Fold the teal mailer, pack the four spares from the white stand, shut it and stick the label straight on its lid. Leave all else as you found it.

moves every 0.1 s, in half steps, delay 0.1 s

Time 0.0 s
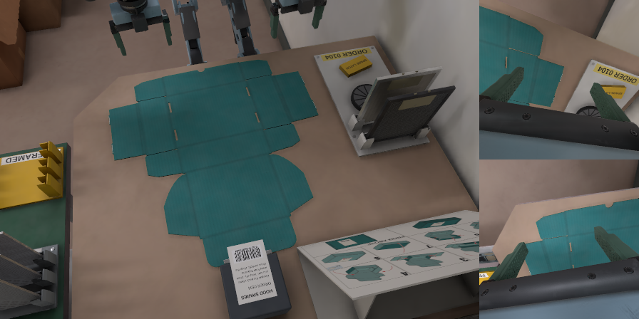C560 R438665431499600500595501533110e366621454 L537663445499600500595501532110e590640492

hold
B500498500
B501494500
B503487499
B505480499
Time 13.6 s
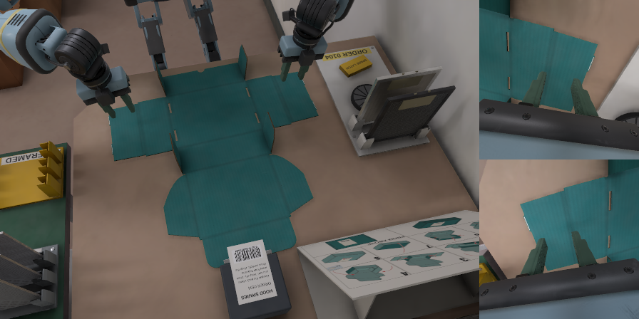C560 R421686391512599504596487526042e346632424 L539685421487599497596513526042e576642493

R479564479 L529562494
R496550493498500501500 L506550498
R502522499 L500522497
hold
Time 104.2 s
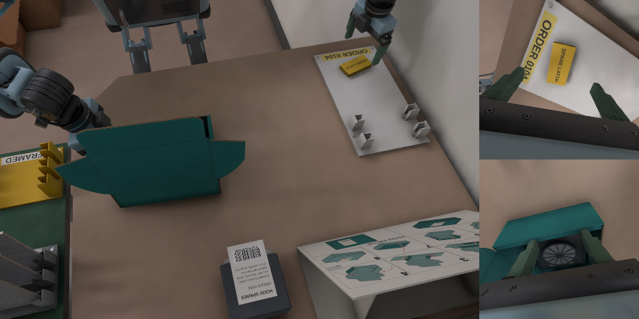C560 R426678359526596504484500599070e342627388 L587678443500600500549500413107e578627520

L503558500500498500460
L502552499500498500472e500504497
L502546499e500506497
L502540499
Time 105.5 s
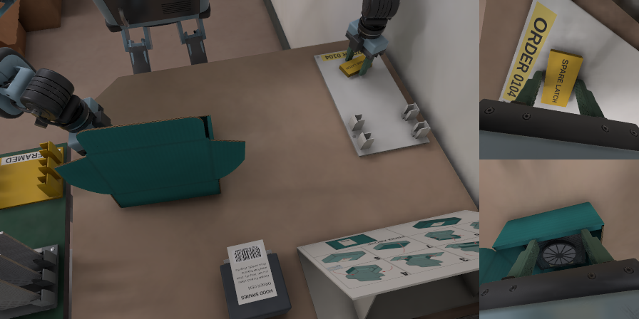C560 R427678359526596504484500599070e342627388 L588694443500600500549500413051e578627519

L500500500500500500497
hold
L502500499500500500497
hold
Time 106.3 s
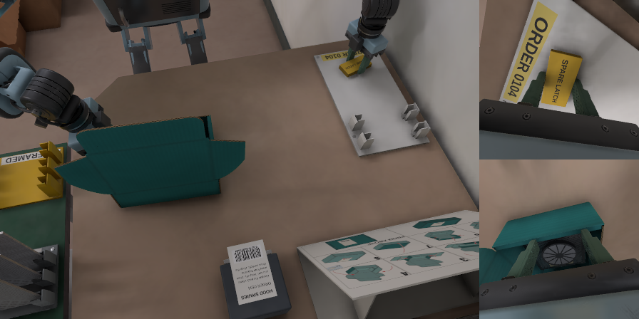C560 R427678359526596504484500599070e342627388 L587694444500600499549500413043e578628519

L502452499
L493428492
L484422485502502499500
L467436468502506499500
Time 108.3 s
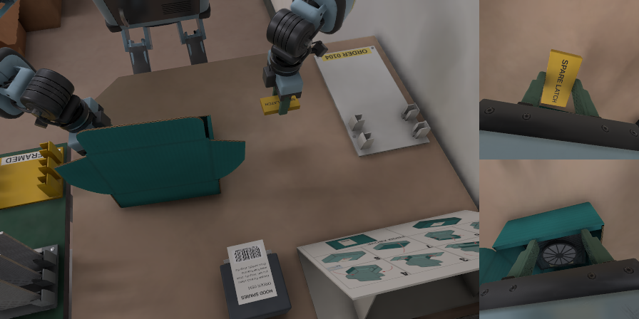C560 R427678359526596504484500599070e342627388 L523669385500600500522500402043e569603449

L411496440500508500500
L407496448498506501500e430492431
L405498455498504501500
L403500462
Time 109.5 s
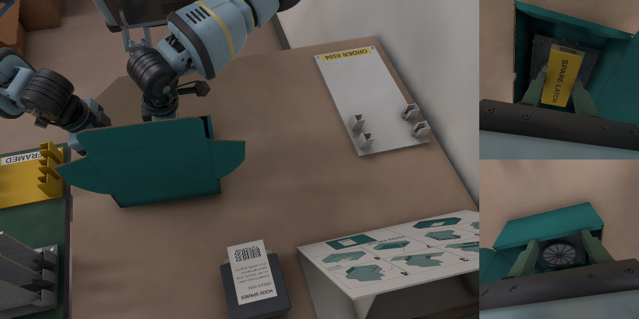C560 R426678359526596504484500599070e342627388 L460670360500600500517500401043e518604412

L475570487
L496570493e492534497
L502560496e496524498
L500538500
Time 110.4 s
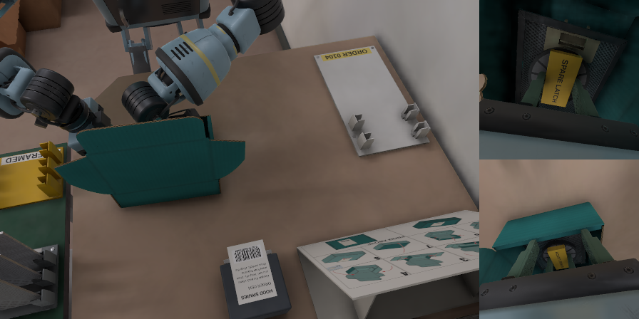C560 R426678359526596504484500599070e342627388 L455688358500600500517500401043e509615409

hold
R499516498498500501497
L500502497
R500516497500500500497
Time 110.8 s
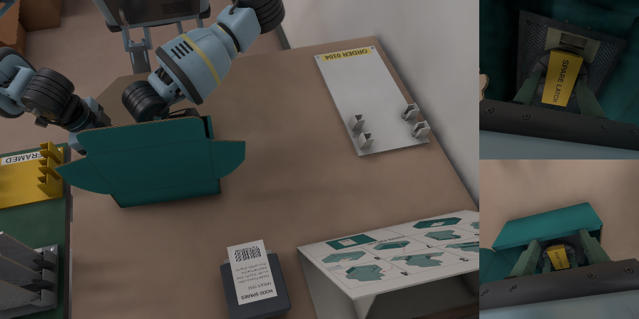C560 R426678359526597505484500599066e342627388 L455688358500600500517500401057e510615409

hold
R499516496498500501497
hold
R499516496498500501497
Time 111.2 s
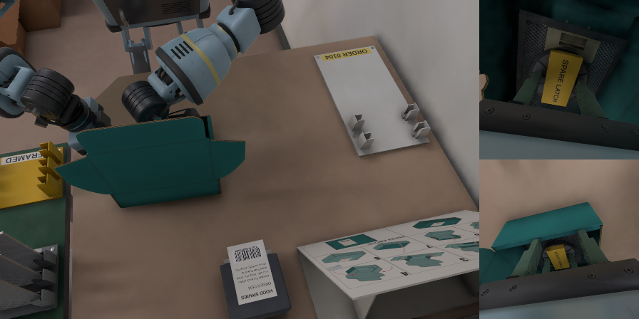C560 R426678360526597505483500599061e342627388 L455688358500600500517500401057e509615409

hold
R499516496499500498497
hold
R499516496498500501497
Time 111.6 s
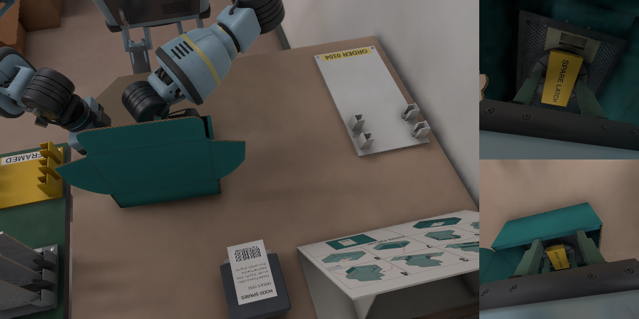C560 R426678360526597505483500599056e342627388 L455688358500600500517500401057e509615409

hold
R499518496498500501497
hold
L503480500
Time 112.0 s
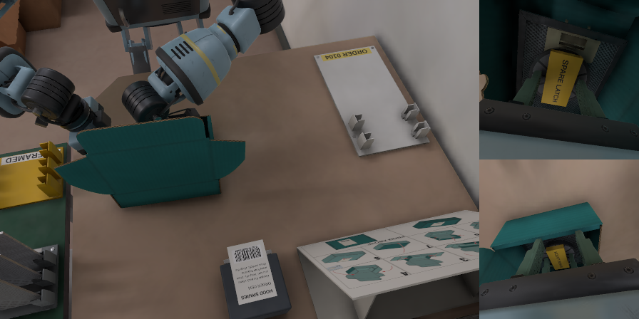C560 R427678360526597505483500599052e342627388 L455688358500600500517500401057e509615409

L507440505
R493496492499502498500 L515414508500500503500
R484458490500502497500e484476506 L528410510500500506500e544446514
R471424488501500492500e471464512 L546422510499500511500e565452520
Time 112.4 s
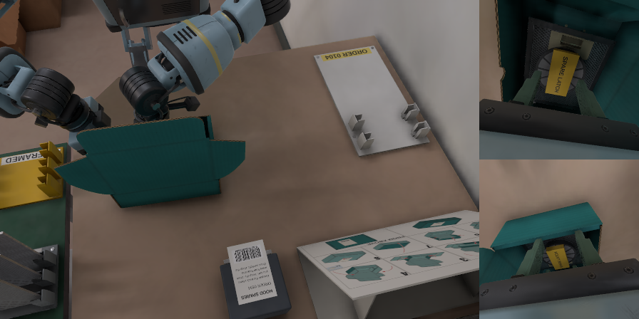C560 R426677359526596505484500599051e342627388 L457677359499600499517500401057e513609411

R454414484499498487500 L564436510499500517500
R442422479501500483500 L579452511498500523500
R439426476503500482500 L582458509497500524500
R444426472504500483500 L583460510497500524500
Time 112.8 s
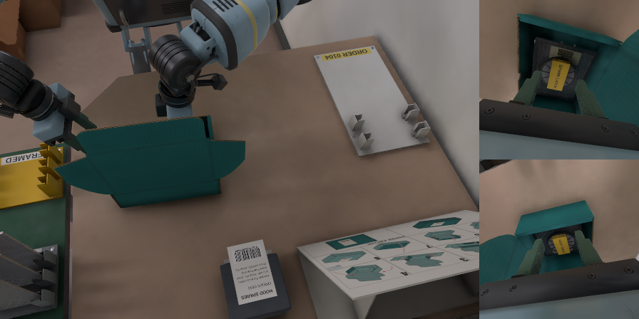C560 R417661356534594505484500599051e333621392 L470662361488599498517500401057e531602417

R451426465503500485500 L581458511497500524500e586502550
R472432450501500486500 L583458510497500524500e578502554
R502442432499500490500 L582456509497500524500e571508555
R527452421499500493500 L581460501498500525500e558518545
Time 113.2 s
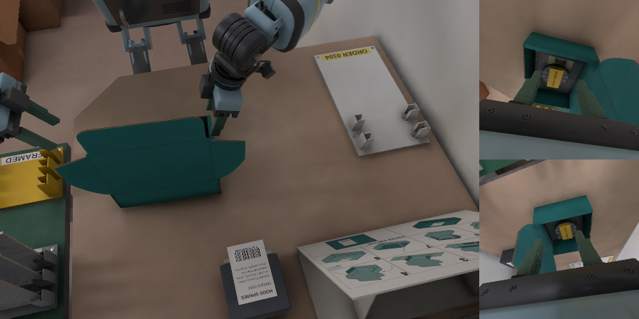C560 R407645347546589507484501599051e329618395 L488652364470595494517499401057e551603428

R541458416498502494500 L579462490497500527500e547516542
R534472436497502497500 L562472470495502531500
R518488469 L537482442493502532500
L514494422493500532500
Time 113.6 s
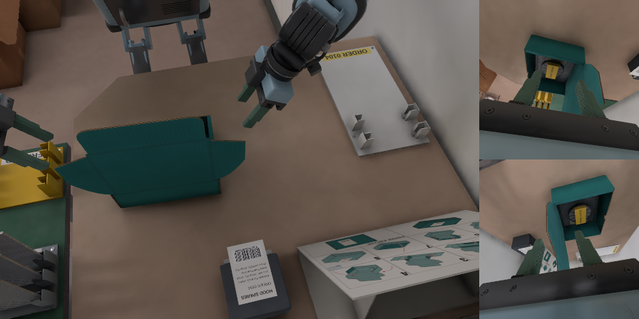C560 R414636332550587506484502599051e344613387 L504644362451587491516499401057e560607437

L501502412492500533500
L500504426494500527500
R502502499 L498504462495500512500
hold
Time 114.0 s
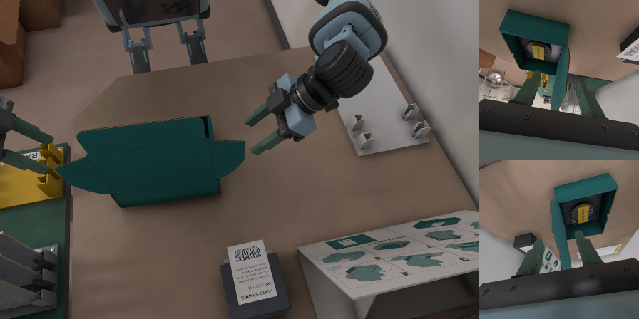C560 R414636331550587505485503599051e345613387 L506644345432573488516498401057e552615428

hold
L500500500
R507512499500500500479 L490510498501496502473
R520534499 L470528496503490500500e507506508
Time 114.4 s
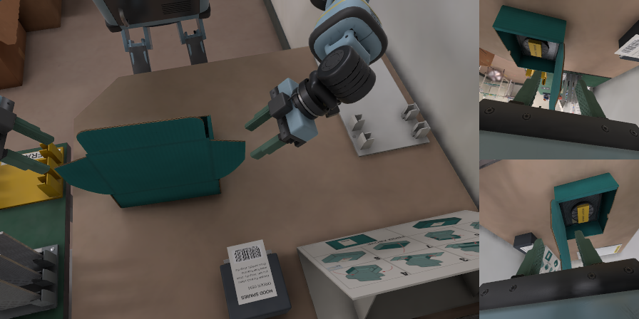C560 R414636331550587505485503599051e345613387 L506644344432572487516497401057e552615427

R528550499502498499500 L458542497502490499500e504510502
R527550500 L459540496500494500500
R520536501e505508496 L471530494
R510516502e500500500 L486514496
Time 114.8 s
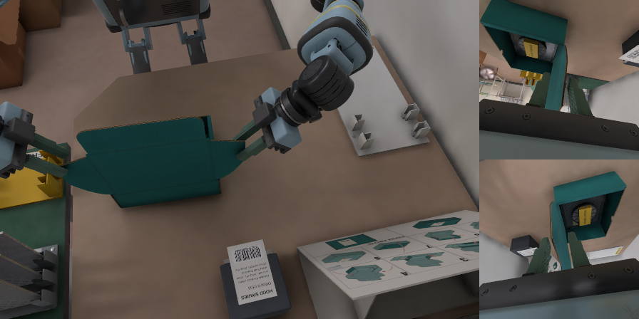C560 R419645330550586506484502599030e347618386 L499651343432572483522498402030e552618427

hold
R500498500
hold
hold
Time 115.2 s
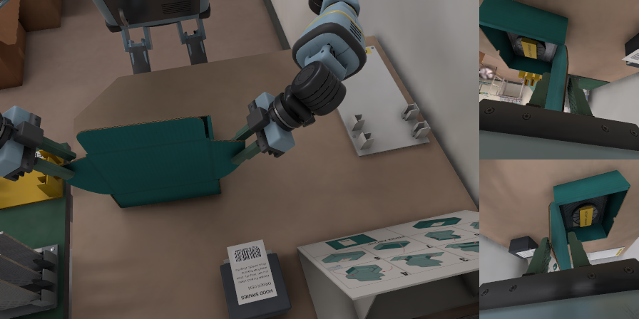C560 R420647331550586506484502599030e347618386 L497653342432572483522498402030e551619427

hold
hold
L500500503
hold
L500500500
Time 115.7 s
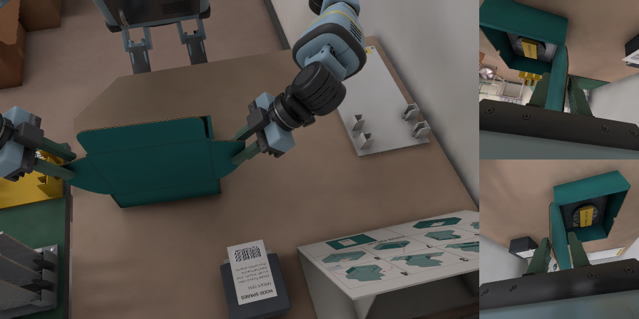C560 R420647331550586506484502599030e347618386 L497653343432572483522498402030e551619427

hold
R500500500500500500470 L500500500500500500470
hold
hold
hold
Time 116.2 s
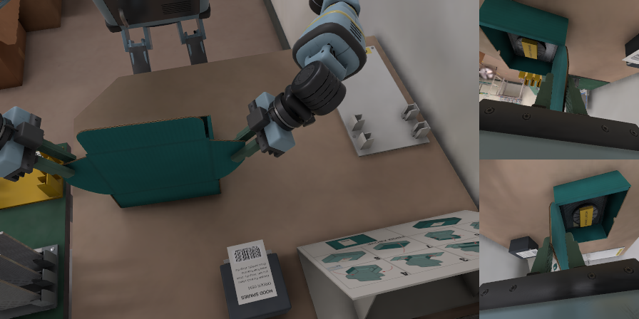C560 R420647331550586506484502599014e347618386 L497653343432572483522498402013e552619427

hold
hold
R500500500500502500500
R500500506500514500500 L497500505503486500500
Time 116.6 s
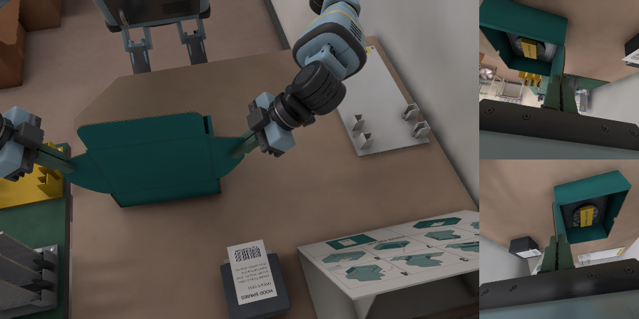C560 R420647331550586506484502599002e347618386 L497653343432572483522497402002e552619427

R501500510500530500500 L495500510503472500500
R500500516500538500500 L495502515500464500500
R502500514502538499500 L492502515503464500500
R503500513503538500500 L492502512503464500500
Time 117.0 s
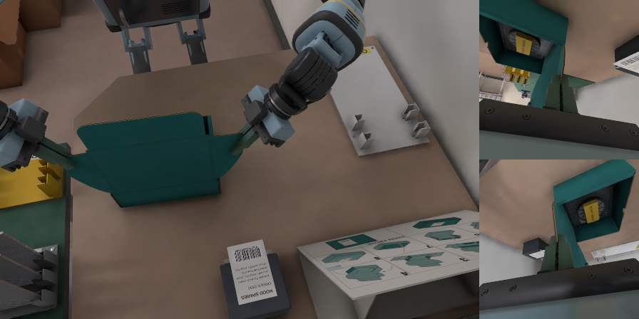C560 R420647333550586495506502600002e341618388 L497653345437571469542497409002e558618432

R505500512503538500500 L491502511503464500500e518472521
R506500510502538499500 L491502508503464500500e513466518
R508500509502538499500 L490502506503464500500e508462512
R508500506502538499500 L490502504503464500500
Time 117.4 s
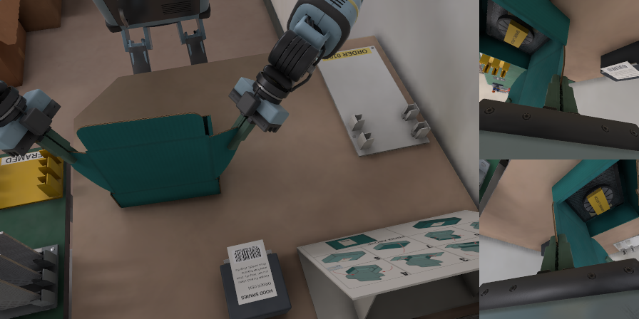C560 R421647335547586482534501594002e336618391 L495653347447571454565499424002e563612438

R510500505500540500500e497482503 L489502502502464499500
R511502501499540498500 L489504499500464500500
R511502498499538498500 L488504495497464500500
R513502497499538498500 L488504492497464500500
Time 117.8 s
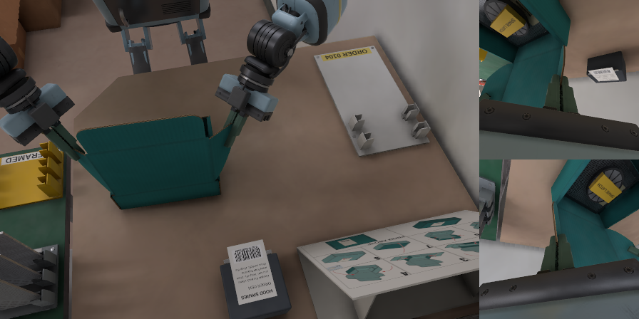C560 R423647336540586469560501580002e335615391 L493653348461571441583499444002e562604440

R515502495497538497500 L488504489497464500500e474478480
R515504495496538498500 L488506486497464500500
R516504494496538498500 L488506486497464500500
R518504493496538495500 L488506486496464501500
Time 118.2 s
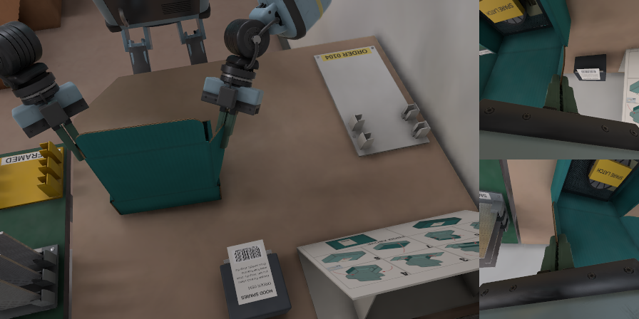C560 R425647336530585456581502559002e338613390 L490653346478569431595498469002e558600436

R516504491496536495500 L487506485496464501500
R518506490493536495500 L487506482493464501500e459500464
R518506490492536494500 L487506482493464501500
R518508490492536494500 L487506479491464502500
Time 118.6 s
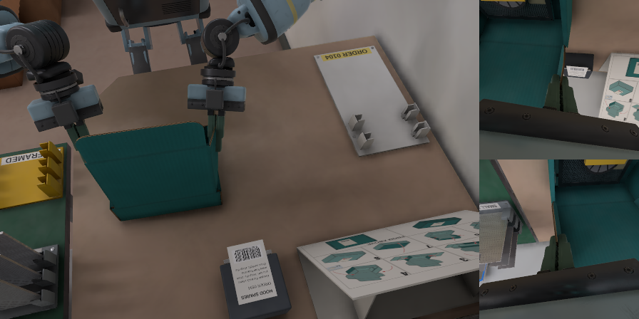C560 R428647335518582445594502534002e345613387 L488654344498565424600499496002e551600430

R516508488491536492500e536496487 L487508479491466502500
R516512491484534490500 L489510481487468503500
R515518493478528490500 L488512484484470503500
R510524496472520490500 L490516485477476501500
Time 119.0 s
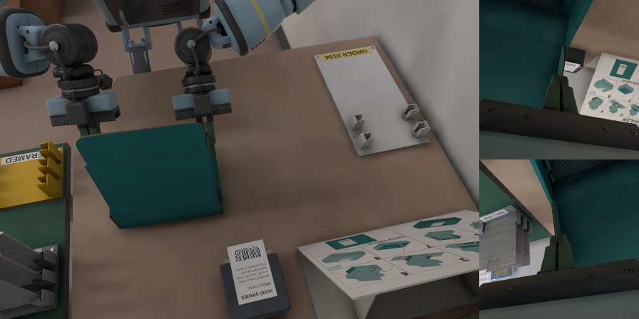C560 R431649334506575435600499508002e352612384 L485655341516558420598501521002e542603422

R505532503465512490500 L491520489473484500500e469524477
R501540513462502490500 L495524497470492496500
R496548520462496493500 L495524504470498496500
R494554524463490497500 L498528510471502494500
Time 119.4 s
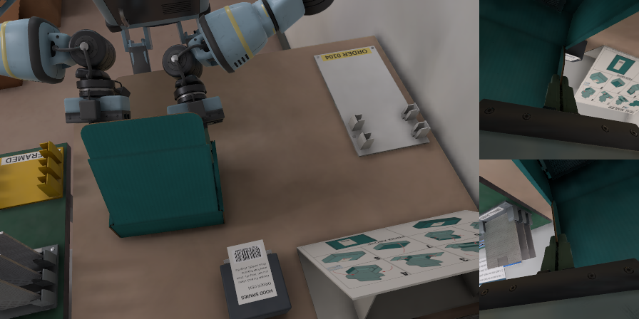C560 R432654336505556417600494502002e353618383 L484659340526537411595507530002e536609418

R493556525469488501500 L499528511471506491500e492534494
R496546517484490500500 L501530513472508490500e493530495
R500530506500494500500 L501528513475508490500e490532495
L499520508485506492500
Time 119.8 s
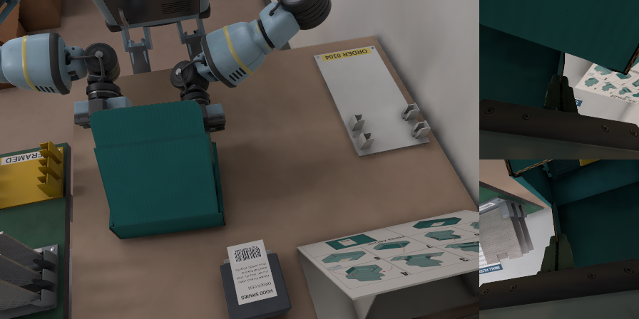C560 R430661341510535407599494509002e350626385 L484665343524513404597508525002e534618416

hold
hold
hold
R502500499504498502540
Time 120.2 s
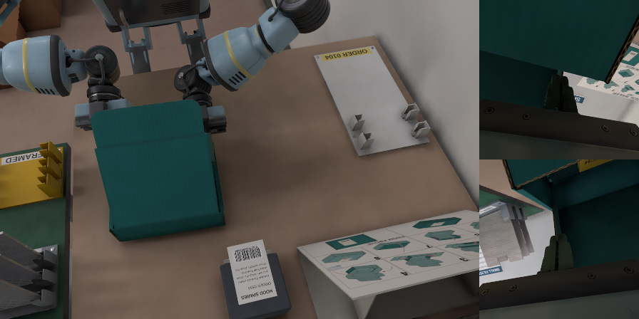C560 R430662341511536408599494509002e349627385 L484667344523509403597506523002e534620416

R502500499504498502540
R500500497503498500540
R499500498502500499532
hold
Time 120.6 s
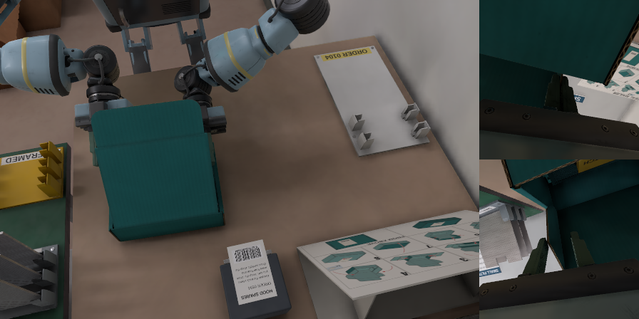C560 R431662341512537408599494510045e349627385 L484667344522508403597506523002e534620416

hold
R499492517501500502500e502490499
R496476556503498503500e502482499
R501464584505494509500e507476496
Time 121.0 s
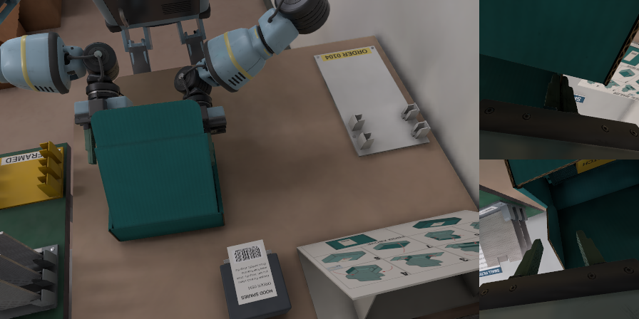C560 R430661343511538408599494510056e349626385 L484667344522508403597506523002e534620416

R514460583509488519500e522468492
R526462570512484526500e535458488
R531464560513482531500
R528464550516480531500
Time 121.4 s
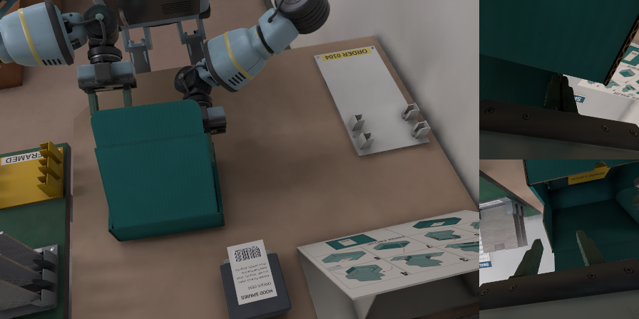C560 R434652360514546413598508520056e353619383 L484667344522508403597506523002e534620416

R523462536518480530500
R517460522518480527500
R514460509519478525500
R511460504519478525500
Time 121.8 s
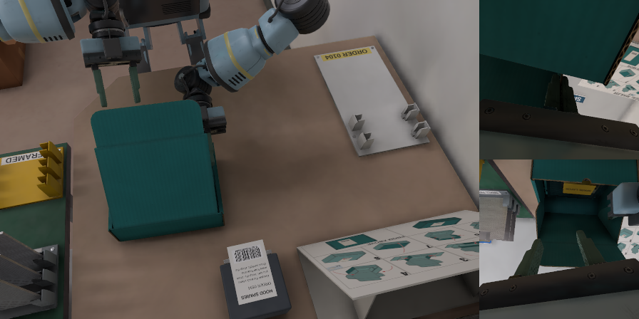C560 R438644367515560422590525536056e358609383 L484667344522508403597506522002e534620416

R510460502519478525500e499458508
R508460503521478524500e501456510
R508460503521478524500
R510462502519478525500
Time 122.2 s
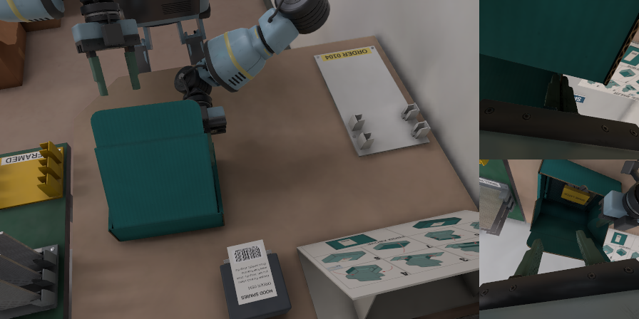C560 R440635368515574434577533555056e358600385 L484667344522508403597506522002e534620416

R510464499517478525500
R510468494515476524500
R514476485517474522500
R520484477514470519500
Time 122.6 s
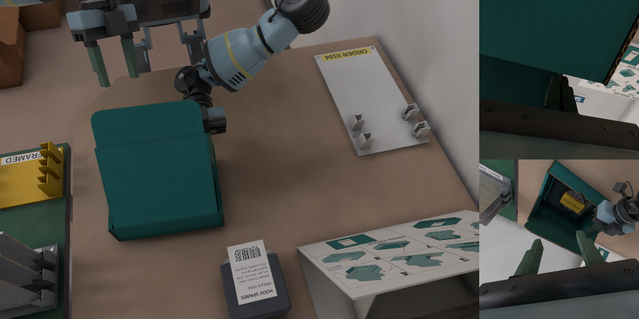C560 R443628367511584447559538572056e361594386 L484667344522508403597506522002e534620416

R523492469513468518500
R524496466510468518500
R522498465509468516500
R525500465510466515500
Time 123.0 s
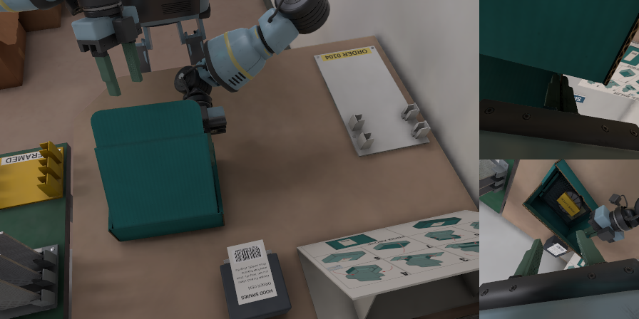C560 R448626361510590458535537586056e367594385 L484667344522508403597506522002e534620416

R525500465512466516500
R524498463510466518500
R522498465509466516500
R522498465510468515500
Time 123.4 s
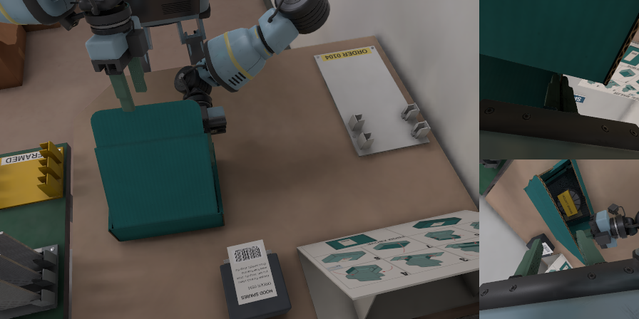C560 R453626353508594468507531595056e375595384 L484667344522508403597506522002e534620416

R522498465510468515500
R519498470508472512500
R509498486504486507500
R502498496500496503500
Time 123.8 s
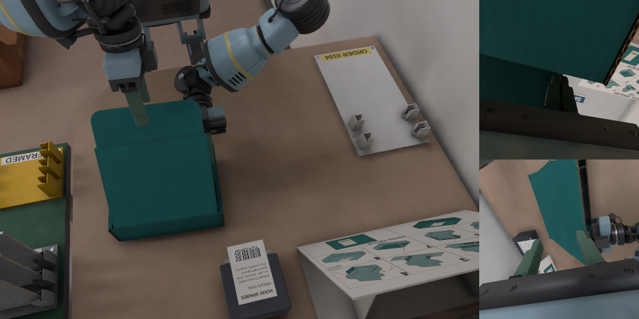C560 R457626346505597477484524596056e385595384 L484667344522508403597506522002e534620416

hold
R500500500
R500512500e493498501
R500534497
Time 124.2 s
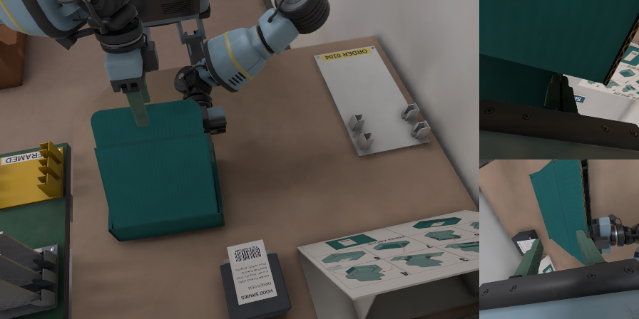C560 R457626347504597476484524596056e386594385 L484667344522508403597506522002e534620416

R498550501
R495554515
R495550525
R497554524
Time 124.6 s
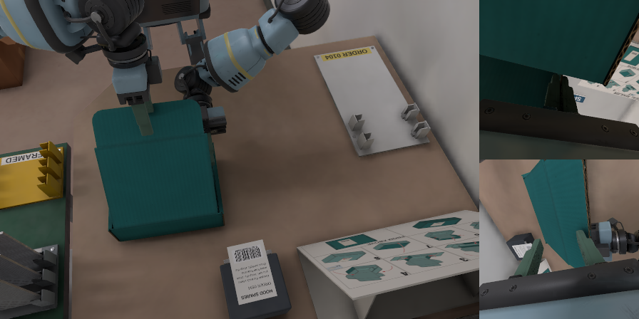C560 R457635348504597476484524596056e383598383 L484667344522508403597506522002e534620416

R496562514
R498562501
R502560487
R505554472501500502500e509524495
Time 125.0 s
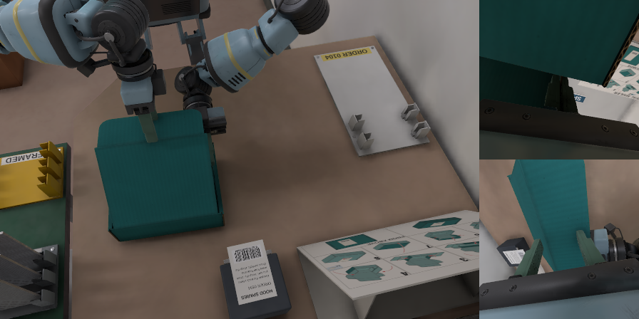C560 R456647351504597476484524596056e380604382 L484667344522507403597506522002e533621416

R505544464508500501500e519520497
R505538466521500503500e536520498 L500498500498500501500
R505532472531500505500 L498498501
R503528476535500507500
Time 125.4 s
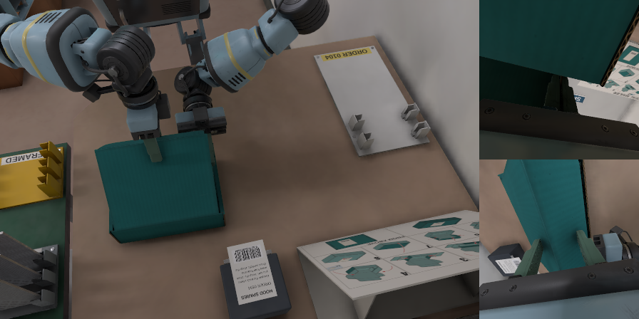C560 R457654345502599487483513598056e384608381 L484667343523508403597505523002e534621416

R501524483528500505500
R501520489515500503500
hold
hold
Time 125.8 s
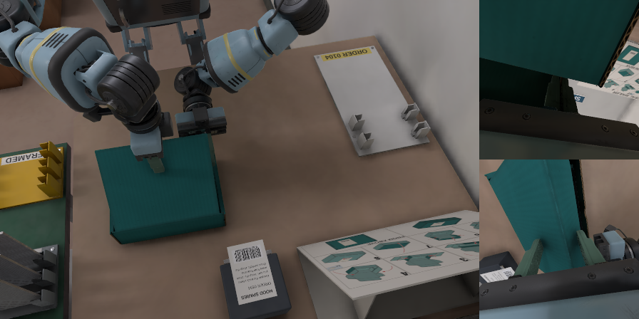C560 R458656342499600503483497598056e394611382 L484667344523508403597505524002e533621416

hold
L500496500498502501514
L503496500
hold
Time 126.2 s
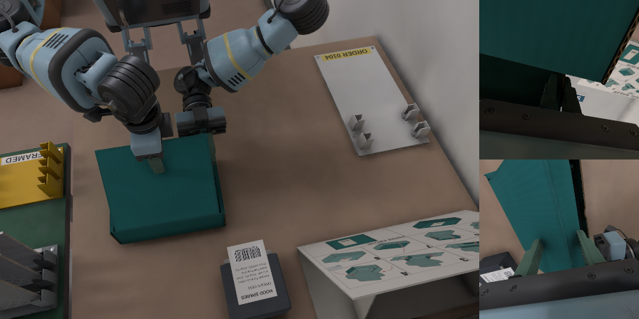C560 R458657342499600503483497598056e394611382 L484666344523507403597505523015e533621416

L501504504
L497502524
L493500543e504500502
L491498553e500496500
